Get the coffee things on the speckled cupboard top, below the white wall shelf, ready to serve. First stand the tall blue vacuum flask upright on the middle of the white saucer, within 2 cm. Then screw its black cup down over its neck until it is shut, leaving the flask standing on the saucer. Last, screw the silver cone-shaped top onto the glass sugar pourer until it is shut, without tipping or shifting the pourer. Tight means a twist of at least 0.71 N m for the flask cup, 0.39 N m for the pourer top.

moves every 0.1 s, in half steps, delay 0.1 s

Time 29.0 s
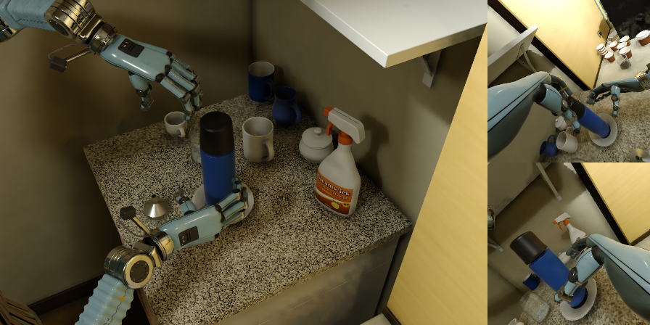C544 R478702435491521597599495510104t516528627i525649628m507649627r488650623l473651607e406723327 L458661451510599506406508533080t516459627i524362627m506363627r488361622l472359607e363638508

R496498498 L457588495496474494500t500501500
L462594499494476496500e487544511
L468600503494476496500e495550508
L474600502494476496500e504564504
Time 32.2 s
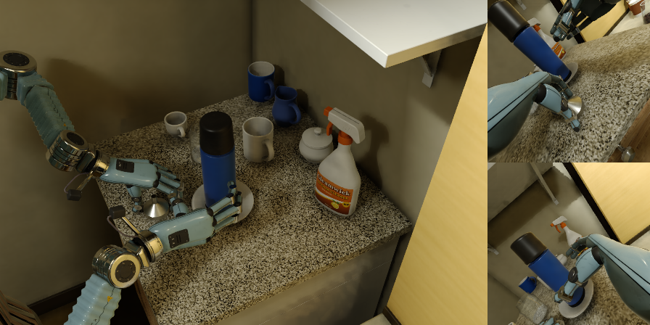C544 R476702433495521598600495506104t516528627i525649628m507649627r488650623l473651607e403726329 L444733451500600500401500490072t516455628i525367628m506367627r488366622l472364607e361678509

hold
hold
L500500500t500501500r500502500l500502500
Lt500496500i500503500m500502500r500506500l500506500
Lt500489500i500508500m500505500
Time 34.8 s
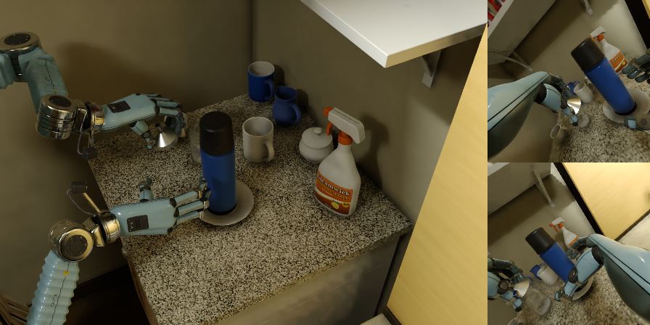C544 R461699437510526596600498491100t517531626i525647627m507648627r488648623l474647610e389736347 L452692467520597513418524448054t516444628i525374627m506373627r488380622l472377606e371663506

R457488592492524503500e551474608 L536476553500478498500
R474496598496516502500e565460591 L534482553502480500500
R490502599500506500500e574452570 L534484553502480500500
R512510595504494496500e580448542 L534486551500480500500
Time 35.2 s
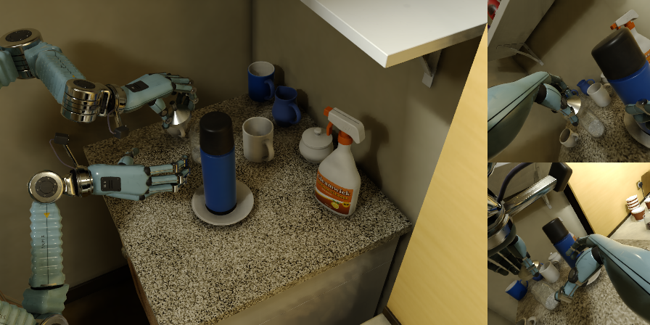C544 R450697458530532590595500468100t517531626i525647627m507648627r488648623l474647610e398731371 L460686481518597517430525433054t516444628i525374627m506373627r488380622l472377606e374660504

R531518588507486493500e568454521 L534486551500480500500
R547524581509480493500e548468504 L532486548500482500500
R556528576511476493500e536476497 L525488540500484500500
R564530567511474491500e532478495 L514494521
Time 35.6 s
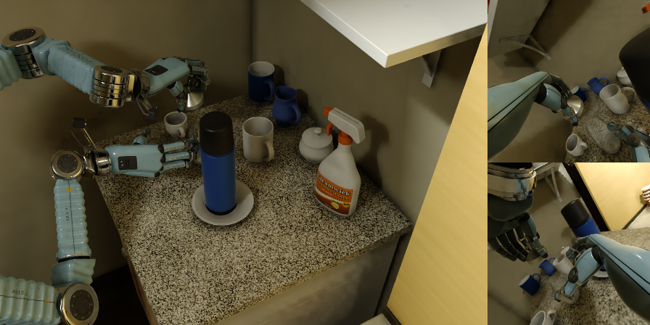C544 R455700476526527593596497473100t517531626i525647627m507648627r488648623l474647610e412722378 L467683492515597519440524424054t516444628i525374627m506373627r488380622l472377606e378658501

R563530561511476493500e526478502 L504498506502498498500
R544528553508484495500e516480519
R523522542
R508512523
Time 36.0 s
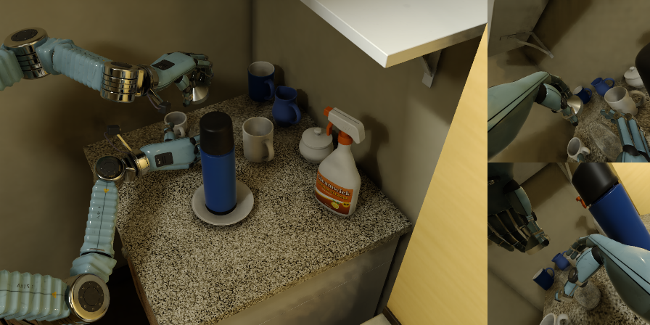C544 R467706492511518598599493490100t517531626i525647627m507648627r488648623l474647610e417717380 L470682496514597520444524420054t516444628i525374627m506373627r488380622l472377606e380657500

hold
R500500500
hold
hold
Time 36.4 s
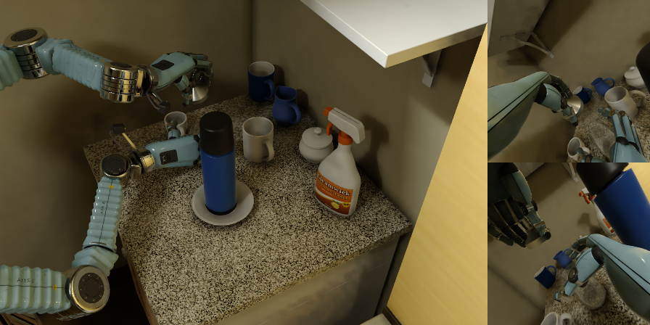C544 R469708496510517598599493491100t517531626i525647627m507648627r488648623l474647610e417716383 L469682496514597520444524421054t516444628i525374627m506373627r488380622l472377606e380657500

R501512508t500500502i500498500m500498500r500498500l499502496 L500520500496500502500
R499526518t499501502 L502540500494500504500
R498536524t500502501i500499500m500499500 L502552500492500505500
R498538520t500504502i500498501m500499501 L500556500492500505500
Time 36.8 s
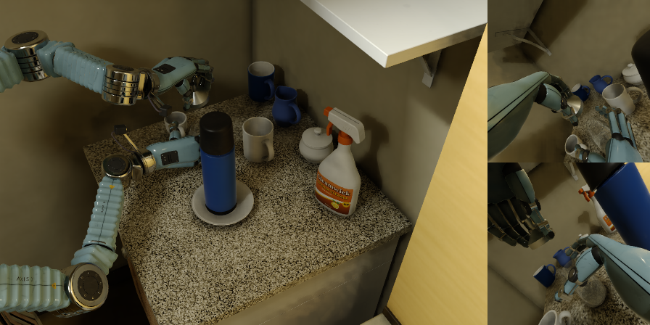C544 R469711498510517598599493491099t516530627i525646627m507646627r488647623l473648607e416716385 L470687496512598518444521420054t516444628i525374627m506373627r488380622l472377606e380660500

R497538510t500501499i500499500m500499500 L500556500492500505500e498520500
R496536504t500501499 L500552500494500504500
R494530502t500501498i500501500 L500542500496500502500
R494522500t500501499 L500530500
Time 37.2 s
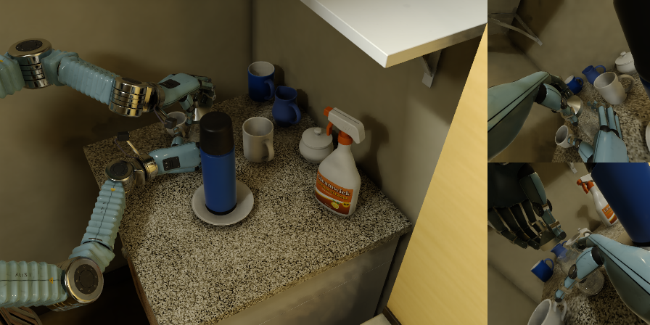C544 R469720502510517598599493491097t516532628i525644627m507645627r488647623l473649606e412717388 L470699496509599512443515419054t516444628i525374627m506373627r488380622l472377606e379665500

L500514500
R500502500
R500500500
Rt500506500i500494500m500494500r500494500l500494500 Lt502485499i499515500
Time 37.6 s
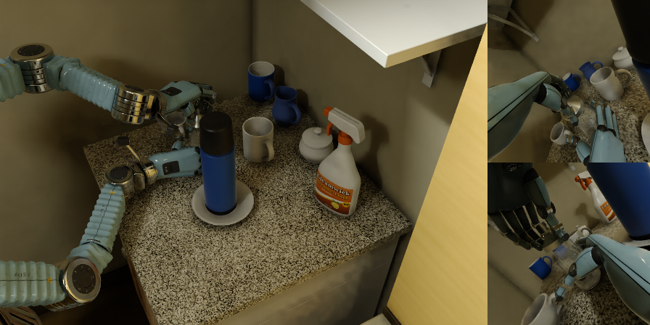C544 R468723502510517598599493491096t516533627i525646627m507645627r488647623l473649606e411717388 L470703496508599511443514419054t516444628i525374627m506373627r488380622l472377606e379667499

Rt500512501i500488500m500488500r500488500l500488500
Ri500488500m500488500r500488500l499488500
Rt500512501i500488500m500488500r500488500l499489500
Rt500512500i500488500m500488500r500503500l500503500
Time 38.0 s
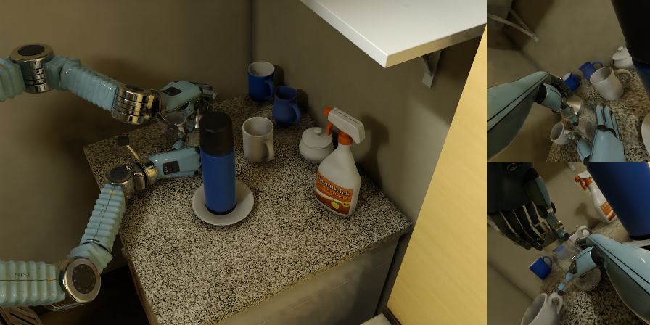C544 R468723502510517598599493491073t516544628i525633627m507633627r488634622l473636606e411717388 L470703496508599511443514419054t516444628i525374627m506374627r488380622l472377606e379667499

Rt500501500i500501500m500501500r501500500l501500500
Rt500505500i500499500m499500500r500498500
Rt500511501i499493501m500496500r500498500l500499500
Rt500516500i499488500m500493499r500497500l499499500
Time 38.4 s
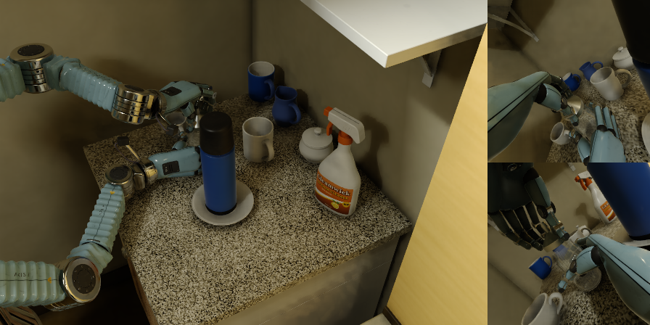C544 R468723502510517598599493491066t516548628i525630627m506631627r489634622l473635606e411717388 L470703496508599511443514419054t516444628i525374627m506374627r488380622l472377606e379667499

R500500498r500497500l499498501
R500502498t500515499i499486499m500490499r500496500
hold
hold
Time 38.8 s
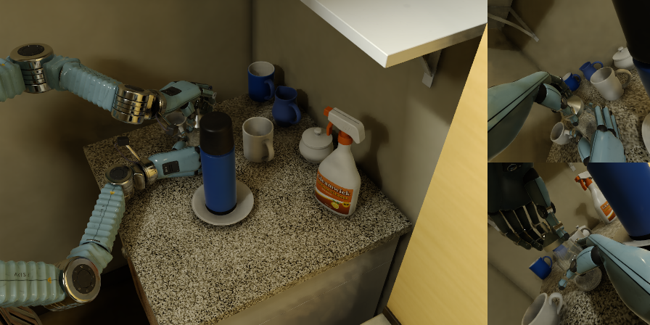C544 R468723502510517598599493491059t516553628i525628627m506629627r489633622l472636606e411717388 L470703496508599511443514419054t516444628i525374627m506374627r488380622l472377606e379667499

Rr500496500
L498504496500504500500
L495512490500510500500
L495516490500510500500
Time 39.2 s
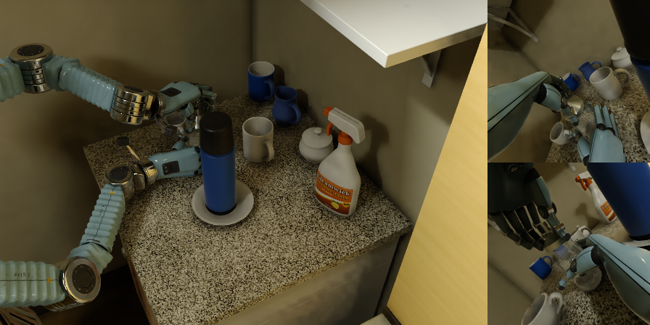C544 R468723502510517598599492491059t516553629i525628627m506629627r489633622l472635606e411717388 L469704495509599511442514420054t516444628i525374627m506374627r488380622l472377606e379667500

L498512494
L500508498
hold
L502500502
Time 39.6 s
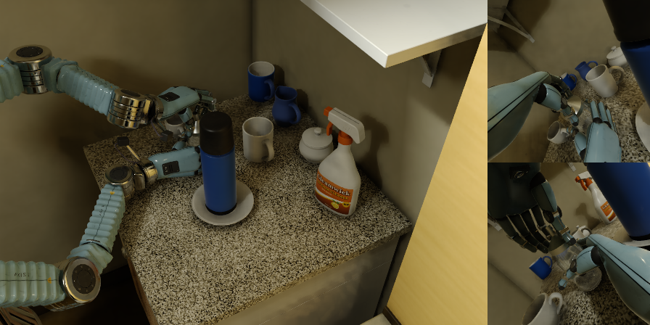C544 R468723502510517598599492491059t516553629i525628627m506629627r489633622l472635606e411717388 L469707494509599511439514422054t516444628i525374627m506374627r488380622l472377606e377669501

L504498504
L504498506
L504500506
L504500506498500502500
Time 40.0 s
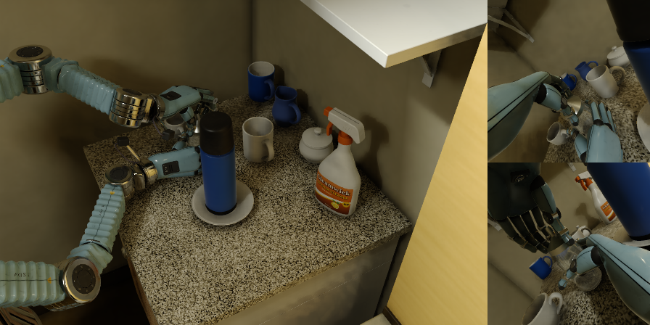C544 R468723502510517598599492491059t516553629i525628627m506629627r489633622l472635606e411717388 L470707495509599511439514422054t516444628i525374628m506374627r488380622l472377606e377669501

L504500504496500502500
R500502498 L504500504494500504500
Rl501498501 L504500506491500509500
L506500506489500509500
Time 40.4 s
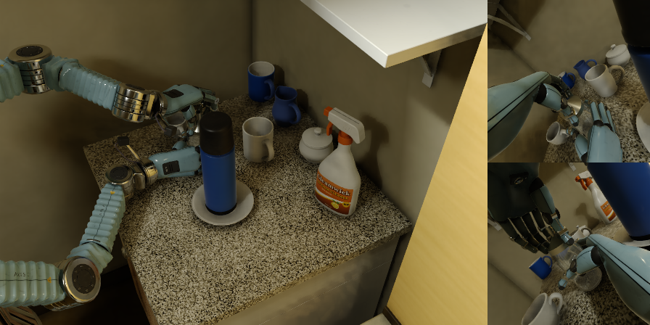C544 R468723502510517598599493492059t516553629i525628627m506629627r489633622l472635606e411717388 L470707496505600507438509422054t516445628i525375628m506374627r488380622l472377606e378668500

L508500503487500509500
L508500501489500507500
L504500500
L502500498498500500500
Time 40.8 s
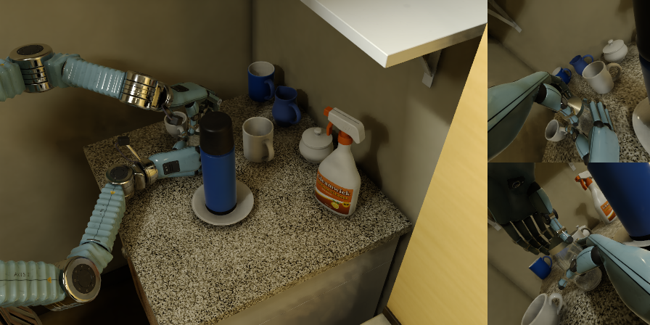C544 R468723502510517598599493491059t517553629i524628627m506629627r489633622l473635607e411717388 L471707496499600498438498421054t516445628i524375628m506374627r488380622l472377606e379667499

hold
L502502498500500500500
L500504500
L498504500
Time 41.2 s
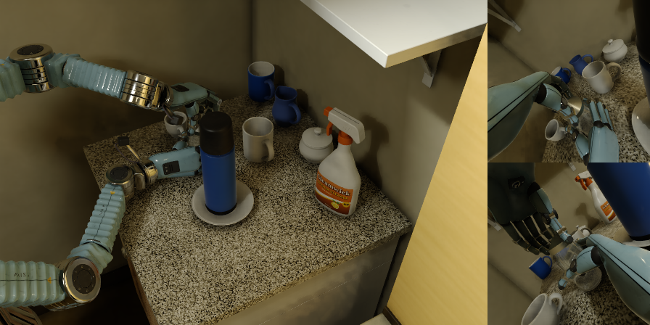C544 R468723502510517598599493491059t517553629i524628627m506629627r489633622l473635607e411717388 L471707496498600498438497421054t516445628i525375628m506374627r488380622l472377606e379667499

L496506498502500498500
L494506498
L494506500502500498500
hold
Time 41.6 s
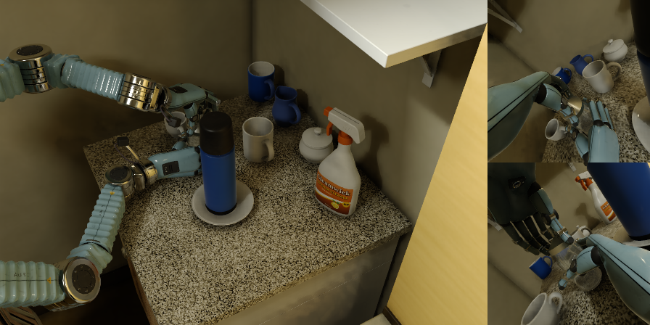C544 R468723502510517598599492492059t516553629i525628627m506629627r489633622l473636607e411717388 L470707496499600499438499421054t516445628i525375628m506374627r488380622l472377606e378667500

L498506500
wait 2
L498502500
L498496500
L496496504
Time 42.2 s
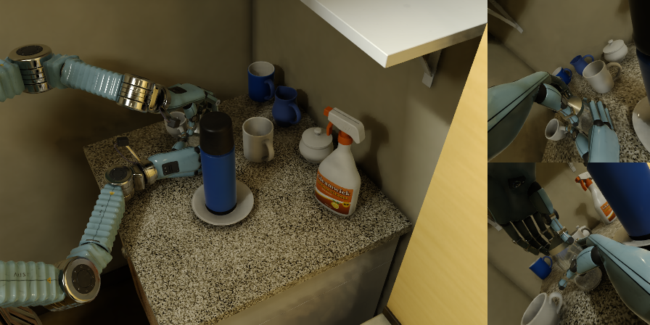C544 R468723502510517598599492491059t516553629i525628627m506629627r489633622l473636607e411717388 L470707496500600500438500421054t516445628i525375628m506374627r488380622l472377606e378668500

L494498506
L496500506498500502500
hold
hold
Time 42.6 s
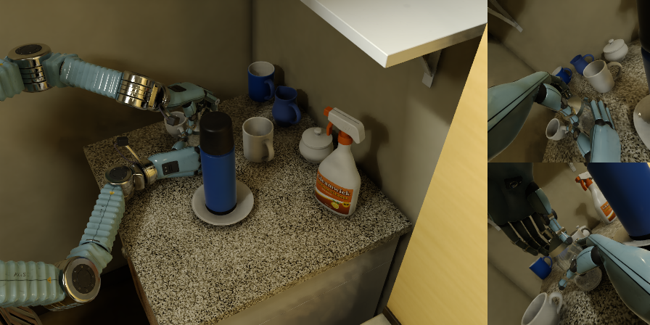C544 R468723502510517598599492491059t516553629i525628627m506629627r489633622l473636607e411717388 L470707496499600498438498422054t517445628i525375628m506374627r488380622l472377606e378667501

hold
L498500504
R502502498 L498502504
L498504502
L500506498e500496500
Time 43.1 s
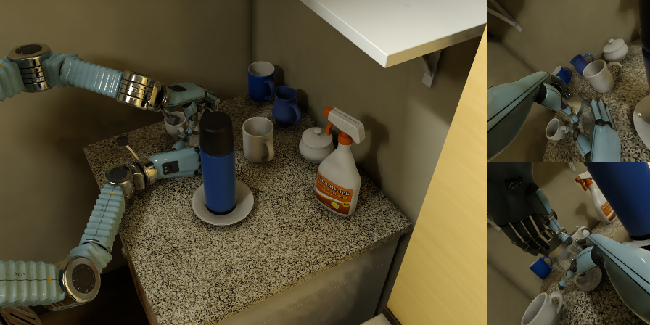C544 R468723502510517598599492491059t516553629i525628627m506629627r489633622l473636607e411717389 L470707496499600498438498422054t517445628i525375628m506374627r488380622l472377606e378667501

L502506496502498500500
L502504498
hold
hold
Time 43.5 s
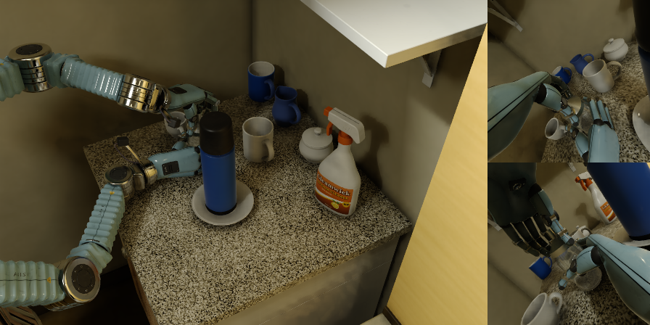C544 R468723502510517598599492491059t516553629i525628627m506629627r489633622l473636607e411717388 L470708496499600499439499421054t517445628i525375628m506374627r488380622l472377606e378667500

R500502500 L498502500500538500500
L498502500500576500500
L496504502498590500500
R500502500 L498504502498590500500e429486542
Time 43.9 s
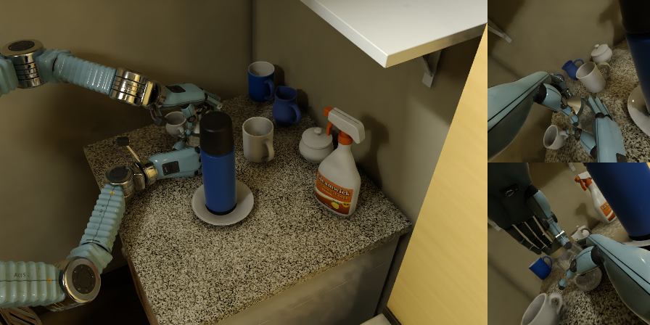C544 R468723502510517598599492491059t516553629i525628627m506629627r489633622l473635607e411717388 L470708496499600500419499441054t517445628i525375628m506374627r488380622l472377606e370667506

L498504500500582500500
L498504502498572500500e473482514
L498504504498568500500
L500502504500566500500
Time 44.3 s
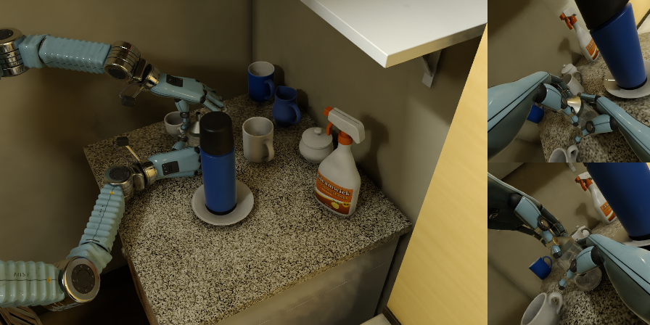C544 R468723502510517598599492491059t516553629i525628627m506629627r489633622l473636607e411717388 L470708496498600500400498500054t517445628i525375628m506374627r488380622l472377606e359664512

L500502504500564500500
L500502504498562500500t500484499i499514499m500507500
L502502502500558500500
L502502502500554500500
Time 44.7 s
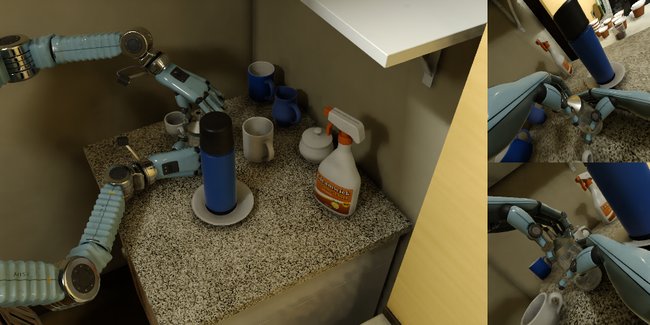C544 R468723502510517598599492491059t516553629i525628627m506629627r489633622l473635607e411717389 L470708497499600500412499547054t517445628i525374628m506374627r488380622l472377606e365668509

L502502500500544500500
L500502498500522500500
hold
R500502500
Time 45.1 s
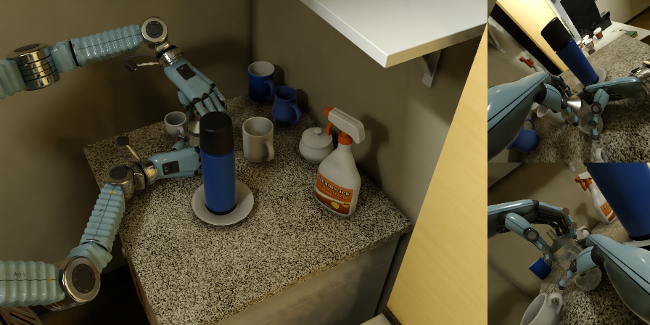C544 R468723502510517598599492491059t516553629i525628627m506629627r489633622l473635607e411717389 L470708497500600500430500571054t517444628i525374628m506374627r488380622l472377606e378666500

hold
Lt500491500i499508500m500505500
Lt500499500i500501500m500501500
Lt500502500i500498500m500498500r500498500l500498500
Lt500504500i500496500m500496500r500495500l500495500
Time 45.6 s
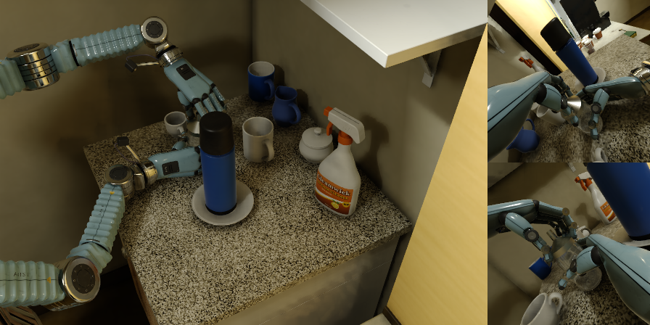C544 R468723502510517598599492491059t516553629i525628627m506629627r489633622l473635607e411717388 L470709497500600500430500571056t516446628i525373628m506373627r488380622l472377606e378666500

Rt499514499i499486500r500495501l499499500 Lt500508500i500493500m500493500r500488500l501492500
Lt500509500i500494500r500489500l500489500
L502498500i500497500m500497500
Lt500502500
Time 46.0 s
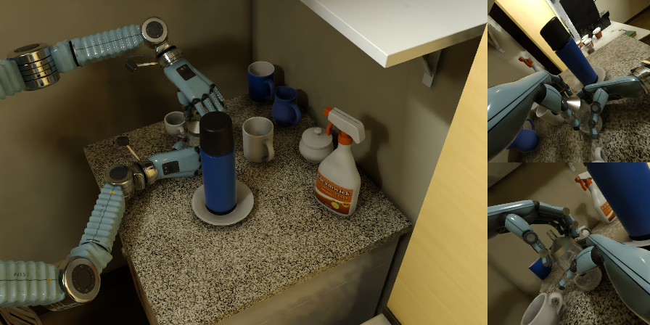C544 R468723502510517598599492491058t516553629i525628627m506629627r489632623l472636606e411717388 L470709497499600500430499572071t516454628i525366628m506366628r488368623l472365606e378666500

L500500500500490500500t500500499i500501500
L500502500500468500500
L498502500500452500500
L496500498500446498500e426492548
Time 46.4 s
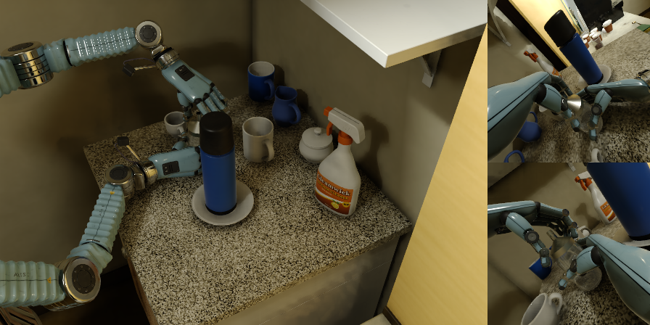C544 R468723502510517598599492491058t516553629i525627627m506629627r489632623l472636606e411717388 L470709497499600501419499559072t516455628i525367628m506366628r488367622l472364606e373668504

Rt500514499r500496500l500498501 L498500498500442498500
L498500496500438498500
L500500494498438498500e473478514
L500500494498436498500e492506503
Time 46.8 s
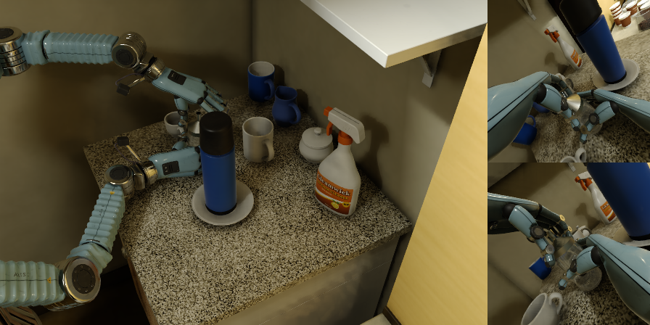C544 R468723502510517598599492491058t516553629i525628627m506629627r489632623l472636606e411717388 L469709497499600501402499517071t516454628i525367628m506366628r488367622l472364606e360664512

L500502496500434500500e509528493
L502502498502426500500
L504500498502416500500t500499500i500502500m501502500r500501500l500502500
L504496498502412498500t500498500i500501500m501500500
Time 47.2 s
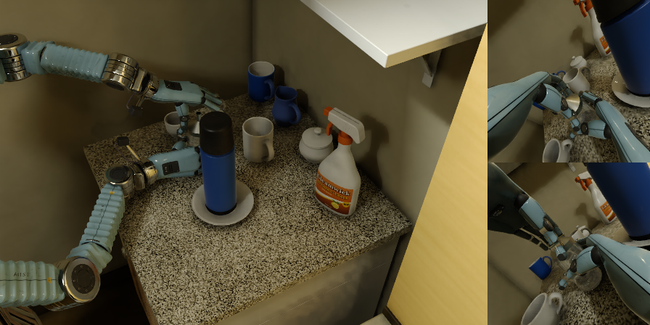C544 R468723502510517598599492491058t516553629i525628627m506629627r489632623l472636606e411717388 L469710496499600499407499464071t516454628i525367628m506366628r488367622l472364606e361667511

L504498498502414500500t500499500m500501500
L502500498502438502500i500501500m500502500
L500500498502474502500
hold
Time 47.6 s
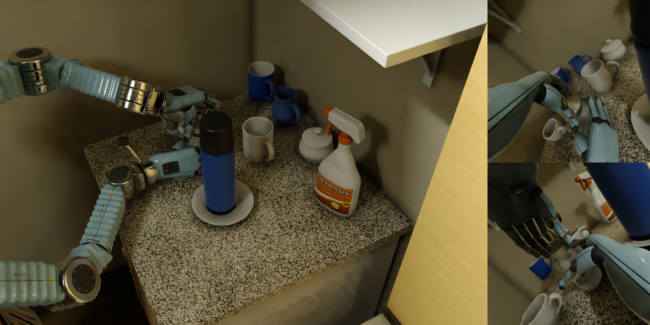C544 R468723502510517598599492491058t516553629i525628627m506629627r489632623l472636606e411717388 L470709495501600500438500422068t516453628i525368628m507368628r488367622l472366606e377670501

Lt500498500i500502500m500502500r500502500l500502500
Lt500489500i500511500m500511500r500512500l500511500
Lt500497500i500502500m500501500r500506500l500505500
Lt500492500i500504500m500501499r500504500l500503500
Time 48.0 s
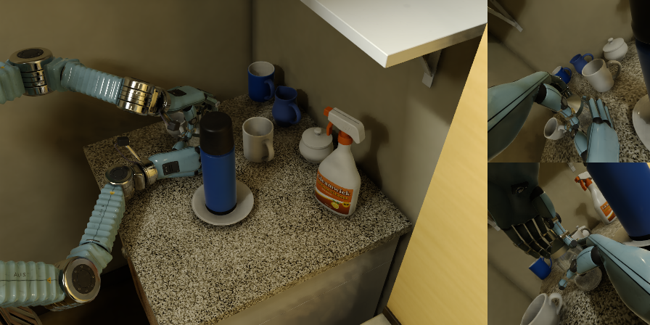C544 R468723502510517598599492491058t516553629i525627627m506629627r489632623l472636606e411717388 L470709496500600500438500421058t516448628i525373628m507374628r488375622l472373606e378670500

L500500498t500487500i499509500m500503499
Lt500484500i499512500m500506500
Lt501483499i499515499m500509499r500501500l500501500
L500502500500526500500r500503500l500503500
